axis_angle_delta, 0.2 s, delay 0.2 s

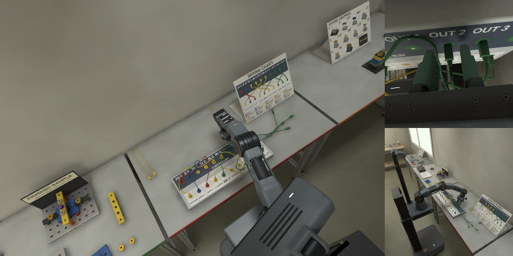R 543 -154 77, -54 -7 -84, 13 -99 0, 32. Base. Camera -36 318 1287, 55 -22 -81, -54 -83 -13

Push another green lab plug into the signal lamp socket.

position: 1.8 -1.8 9.8; rotation: 0.19 0.23 0.95 18.5; gripper: 3.2
